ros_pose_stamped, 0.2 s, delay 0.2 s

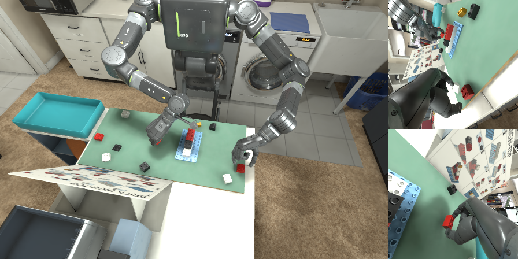R 501 -91 49, -17 -39 -91, 92 -40 0, 15, tips 15 24 124, 15 66 125, 7 44 66, -10 40 59, -21 40 53. L 559 291 66, 59 -1 -81, 1 100 0, 30, tips 15 -16 124, 15 -78 125, 6 -43 74, -10 -41 66, -21 -39 60. Base. Camera 930 170 781, -57 -11 -81, -18 98 -1
right_pose: {position: {x: 0.5013, y: -0.0906, z: 0.0491}, orientation: {x: 0.816, y: 0.537, z: -0.182, w: 0.117}}
right_gripper: {position: 0.0153}
right_thumb: {thumb_x: 0.0150, thumb_y: 0.0245, thumb_z: 0.1240}
right_index: {index_x: 0.0151, index_y: 0.0656, index_z: 0.1255}
right_middle: {middle_x: 0.0068, middle_y: 0.0439, middle_z: 0.0661}
right_ring: {ring_x: -0.0096, ring_y: 0.0403, ring_z: 0.0586}
right_little: {little_x: -0.0212, little_y: 0.0398, little_z: 0.0529}
left_pose: {position: {x: 0.5587, y: 0.2914, z: 0.0665}, orientation: {x: 0.006, y: 0.951, z: -0.001, w: 0.308}}
left_gripper: {position: 0.0301}
left_thumb: {thumb_x: 0.0148, thumb_y: -0.0155, thumb_z: 0.1239}
left_index: {index_x: 0.0154, index_y: -0.0778, index_z: 0.1251}
left_middle: {middle_x: 0.0060, middle_y: -0.0435, middle_z: 0.0741}
left_ring: {ring_x: -0.0098, ring_y: -0.0405, ring_z: 0.0661}
left_little: {little_x: -0.0213, little_y: -0.0387, little_z: 0.0598}
base: {forward: 0.0000, left: 0.0000, turn_left: 0.000}

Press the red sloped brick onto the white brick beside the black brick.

right_pose: {position: {x: 0.5051, y: -0.0710, z: 0.0614}, orientation: {x: 0.741, y: 0.635, z: -0.165, w: 0.142}}
right_gripper: {position: 0.0004}
right_thumb: {thumb_x: 0.0160, thumb_y: 0.0398, thumb_z: 0.1198}
right_index: {index_x: 0.0171, index_y: 0.0504, index_z: 0.1204}
right_middle: {middle_x: 0.0068, middle_y: 0.0444, middle_z: 0.0629}
right_ring: {ring_x: -0.0096, ring_y: 0.0409, ring_z: 0.0574}
right_little: {little_x: -0.0211, little_y: 0.0405, little_z: 0.0513}
left_gripper: {position: 0.0298}
left_thumb: {thumb_x: 0.0149, thumb_y: -0.0160, thumb_z: 0.1239}
left_index: {index_x: 0.0154, index_y: -0.0779, index_z: 0.1251}
left_middle: {middle_x: 0.0058, middle_y: -0.0432, middle_z: 0.0745}
left_little: {little_x: -0.0211, little_y: -0.0388, little_z: 0.0599}
